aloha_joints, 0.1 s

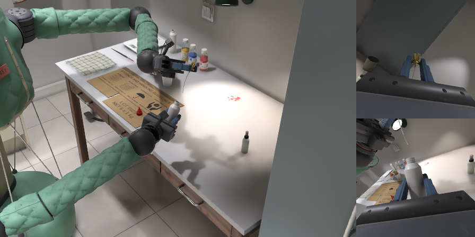R joints 53 45 -51 103 121 -35 140, 828 -73 188, 26 96 -11, 93 -28 -22, 37. L joints 83 39 -84 113 -18 -46 -56, 879 -12 350, 86 -46 21, -51 -74 45, 23. Torso joints 527. Camera 1090 -1217 1014, -17 80 -58, 98 21 1
[1.457, 0.676, -1.461, 1.967, -0.315, -0.796, -0.973, 0.21, 0.919, 0.777, -0.889, 1.805, 2.113, -0.611, 2.447, 0.34, 0.527]

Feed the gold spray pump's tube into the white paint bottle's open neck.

[1.409, 0.661, -1.436, 1.978, -0.413, -0.815, -0.945, 0.17, 0.919, 0.777, -0.889, 1.805, 2.114, -0.612, 2.447, 0.30, 0.527]
